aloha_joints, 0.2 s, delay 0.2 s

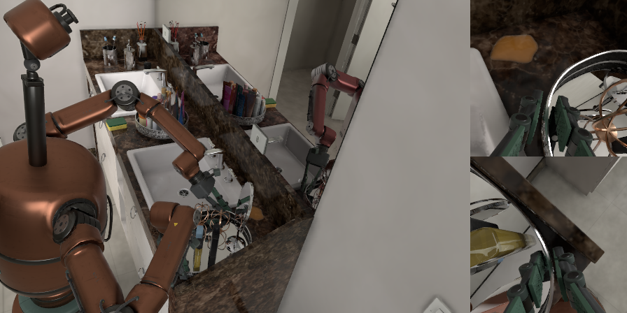R joints -43 89 64 137 -91 96 84, 314 -447 923, 16 -22 -96, -76 -65 2, 16. L joints 126 16 -110 76 -80 22 37, 609 -312 925, 41 -58 -71, -82 -57 -1, 20. Torso joints 279. Camera -123 -1010 1982, 58 55 -61, 75 -64 13
[2.207, 0.276, -1.913, 1.323, -1.395, 0.386, 0.649, 0.15, -0.746, 1.548, 1.112, 2.383, -1.595, 1.678, 1.461, 0.12, 0.279]

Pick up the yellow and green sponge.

[2.211, 0.316, -1.863, 1.327, -1.343, 0.436, 0.579, 0.15, -0.702, 1.550, 1.199, 2.356, -1.517, 1.768, 1.468, 0.12, 0.279]
